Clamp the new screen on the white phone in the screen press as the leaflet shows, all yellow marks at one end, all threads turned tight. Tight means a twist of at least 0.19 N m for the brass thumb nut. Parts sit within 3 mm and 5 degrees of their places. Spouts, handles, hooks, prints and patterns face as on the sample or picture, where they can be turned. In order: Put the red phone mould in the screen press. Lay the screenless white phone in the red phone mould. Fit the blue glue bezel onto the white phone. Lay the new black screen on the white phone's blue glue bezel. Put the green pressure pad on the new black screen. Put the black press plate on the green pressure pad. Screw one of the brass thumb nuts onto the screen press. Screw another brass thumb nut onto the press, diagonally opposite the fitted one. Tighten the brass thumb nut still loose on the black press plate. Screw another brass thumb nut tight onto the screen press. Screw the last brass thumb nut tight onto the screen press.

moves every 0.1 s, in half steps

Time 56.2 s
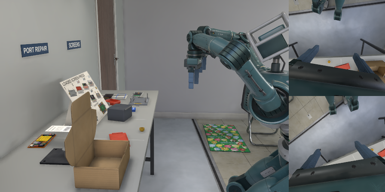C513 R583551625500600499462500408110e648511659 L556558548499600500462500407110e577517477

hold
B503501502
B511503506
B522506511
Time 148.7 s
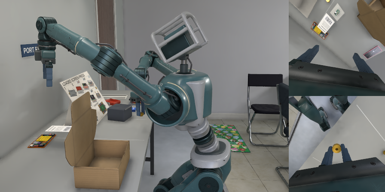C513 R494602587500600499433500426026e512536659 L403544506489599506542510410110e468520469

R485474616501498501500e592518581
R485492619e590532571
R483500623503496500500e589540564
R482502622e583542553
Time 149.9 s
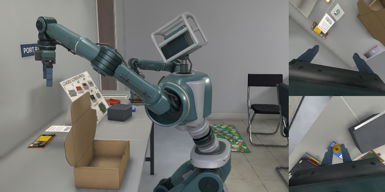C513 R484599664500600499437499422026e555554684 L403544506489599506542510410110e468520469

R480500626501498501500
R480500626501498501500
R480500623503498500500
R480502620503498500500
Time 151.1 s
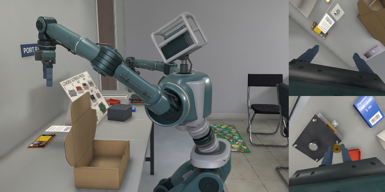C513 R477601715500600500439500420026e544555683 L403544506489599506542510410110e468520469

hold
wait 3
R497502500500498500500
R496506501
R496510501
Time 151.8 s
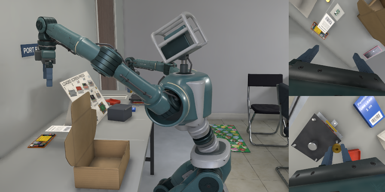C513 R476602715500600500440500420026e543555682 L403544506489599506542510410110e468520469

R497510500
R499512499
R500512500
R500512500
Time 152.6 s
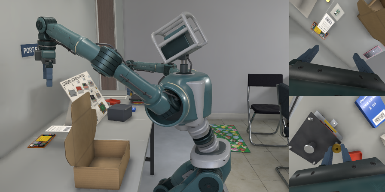C513 R476607715500600500440500420026e543557683 L403544506489599506542510410110e468520469

R500510500
R500510500
R500512500
R500512500
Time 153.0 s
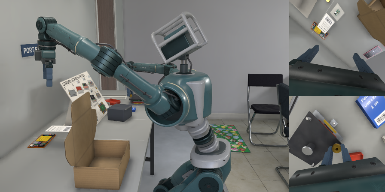C513 R476609715500600500440500420026e544558683 L403544506489599506542510410110e468520469

R500512500
R500510500
R500514500
R499502501
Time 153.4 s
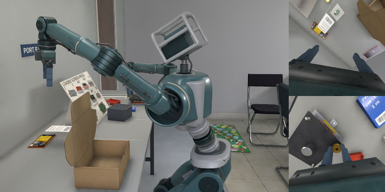C513 R476610715500600501440500420026e544558683 L403544506489599506542510410110e468520469

R500502500
hold
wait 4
R501500501
R503498500
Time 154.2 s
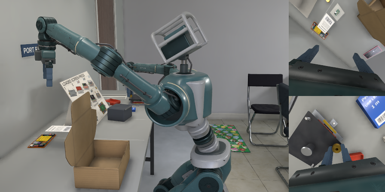C513 R476610715500600500440500420026e544558683 L403544506489599506542510410110e468520469

R503498500
hold
R500500500
R500504500
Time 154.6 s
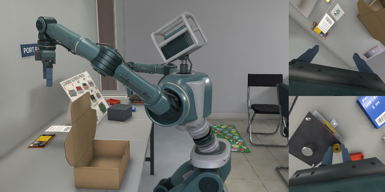C513 R476610715500600500440500420026e544558683 L403544506489599506542510410110e468520469

R500508500
R500510500
R500512500
R500512500
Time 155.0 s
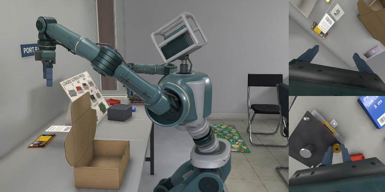C513 R476612715500600500440500420026e544559683 L403544506489599506542510410110e468520469

R500510500
R500510500
R500512500
R500500500
hold
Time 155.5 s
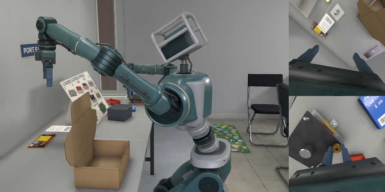C513 R476612715500600500440500420026e544559683 L403544506489599506542510410110e468520469

hold
hold
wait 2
R500502500499546501500
R501502501497592500500
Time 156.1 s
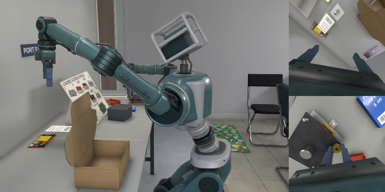C513 R476612715500600500438500422026e544560683 L403544506489599506542510410110e468520469

R501502501497612500500
R501502501499614501500
R503502500499616501500
R503502500499614501500
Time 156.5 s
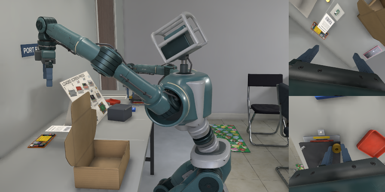C513 R477612715500600500400500502026e544560683 L403544506489599506542510410110e468520469

R503502500499614501500e501494501
R503502500499616501500
R503502500499616501500
R501502499499616501500
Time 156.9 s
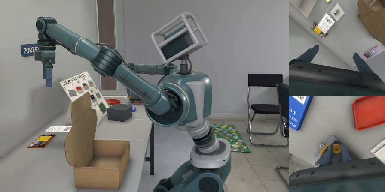C513 R477612715500600500435500576026e545559683 L403544506489599506542510410110e468520469

R501502499499614501500
R501502499497614500500
R503502497497614500500e503494500
R503502497497616500500
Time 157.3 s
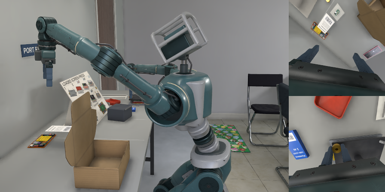C513 R477612715500600501511499599026e545559683 L403544506489599506542510410110e468520469

R500502497497616500500
R500502497496614501500
R500502497496616501500
R500502497496616501500
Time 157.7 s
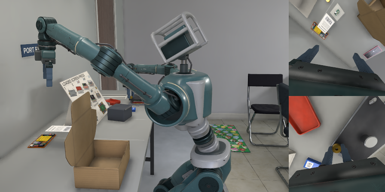C513 R477612715501600501582499558026e545558683 L403544506489599506542510410110e468520469

R500502497497614503500e503492500
R499502499499614501500
R499502499499614501500
R499502499499614501500
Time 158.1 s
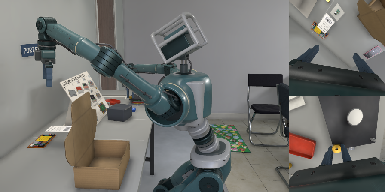C513 R476612715500600500598500478026e544557683 L403544506489599506542510410110e468520469

R499502499499616501500
R500502500497616503500
R500502500497616503500
R500502500497608500500
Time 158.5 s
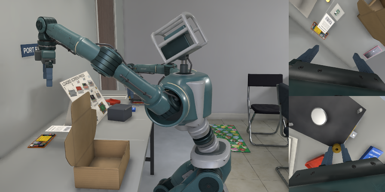C513 R476613715500600500549500413026e544558683 L403544506489599506542510410110e468520469

R500502500497572500500
R500502500497534500510
R500502500497510500507
hold
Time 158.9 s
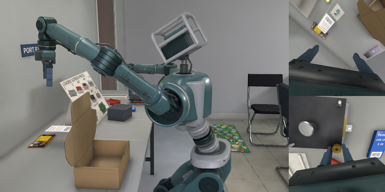C513 R476613715500600500517500401033e544558683 L403544506489599506542510410110e468520469

hold
R499498499500492500500
R500498500500454500500
R501500499501410501500e504498501
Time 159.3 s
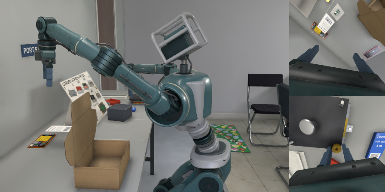C513 R476613715500600500530500405033e544558683 L403544506489599506542510410110e468520469

R503500500501388501500
R501500501501386501500
R501500501501386499500
R500500500501384499500
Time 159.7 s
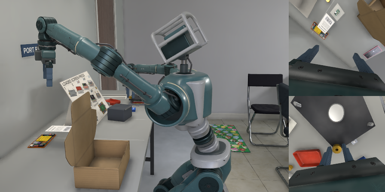C513 R477613715500600500590500456033e545558683 L403544506489599506542510410110e468520469

R500500500501384501500e500496500
R500500500501384501500
R500500500501386501500
R500500500503384500500
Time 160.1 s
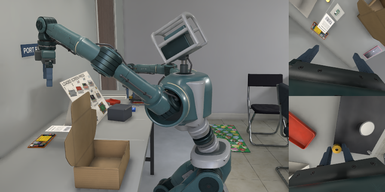C513 R476613715500600500592500538033e545558683 L403544506489599506542510410110e468520469

R501500501503386500500
R500500500500386500500
R500500500500386500500
R499500499501384501500
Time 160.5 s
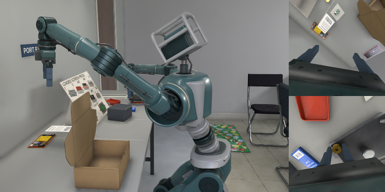C513 R477613715500600499534501594033e545559683 L403544506489599506542510410110e468520469

R500500500501384501500e503496500
R500500500501384499500
R500500500503384500500
R500502500501386501500
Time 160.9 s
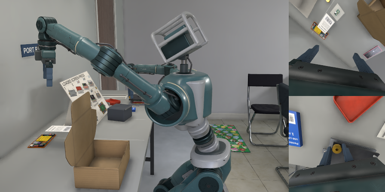C513 R477613715500600500453500588033e545559683 L403544506489599506542510410110e468520469

R500500500500386500500
R500500500501386499500
R500500500501386501500
R500500500501386501500
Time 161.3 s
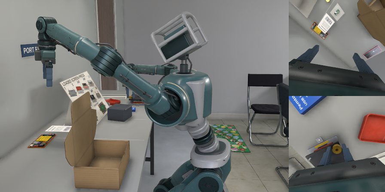C513 R477613715500600500403500524033e545560684 L403544506489599506542510410110e468520469

R500500500501386499500e499498499
R500500500501386499500
R500500500500386500500
R500500500500392500500
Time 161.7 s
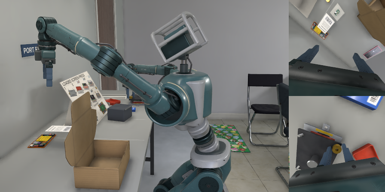C513 R477613715500600500417500444033e545560684 L403544506489599506542510410110e468520469

R500500500501426501500
R500500500501460501500
R500500500500486500500
hold
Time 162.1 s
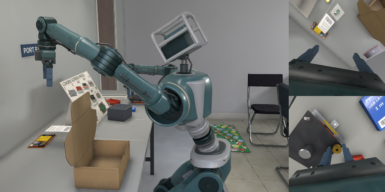C513 R477613715500600500443499418033e545561684 L403544506489599506542510410110e468520469

hold
R500500500500502500486
hold
hold
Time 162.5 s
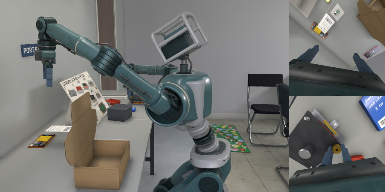C513 R477613715500600499442499418027e545561684 L403544506489599506542510410110e468520469

hold
hold
R500500500500500500492
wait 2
R500500500500546500500
R500500500500592500500e500494500
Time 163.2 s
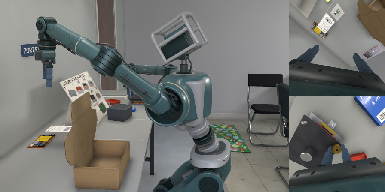C513 R477613715500600500426500433026e545561684 L403544506489599506542510410110e468520469

R500500500499614499500
R500500500499614499500
R500500500497616500500
R500500500497614500500
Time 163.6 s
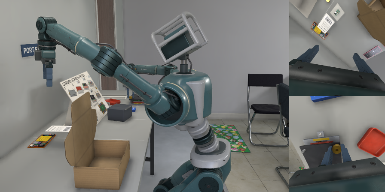C513 R476613715500600500400500499026e545560683 L403544506489599506542510410110e468520469

R500500500499614499500e500492497
R500500500499614499500
R500500500497616500500
R501500501497616500500
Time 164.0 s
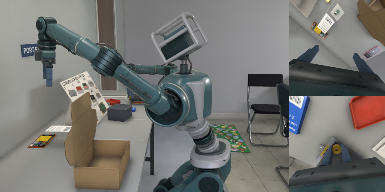C513 R476613715500600500440499580026e545559683 L403544506489599506542510410110e468520469

R503500500497614500500
R501500499497614500500
R501500499497616500500
R501500499497616500500e494494500
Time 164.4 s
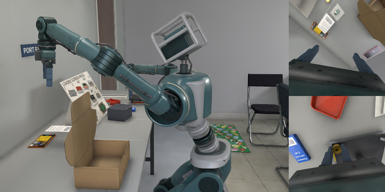C513 R476613715500600501519499598026e545559683 L403544506489599506542510410110e468520469

R501500499496614501500
R501500499496616501500
R501500499496614501500
R501500499496616501500
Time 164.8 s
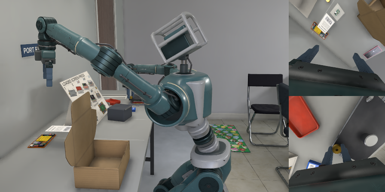C513 R476613715501600501586499551026e544559683 L403544506489599506542510410110e468520469

R501500499496616501500
R501500499497614503500e506492500
R501500499499614501500
R501500499499614501500
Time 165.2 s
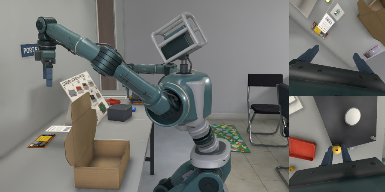C513 R477613715501600500596499471026e544558683 L403544506489599506542510410110e468520469

R501500499499616501500
R501500499499614501500
R501500499499616501500
R501500499499614501500
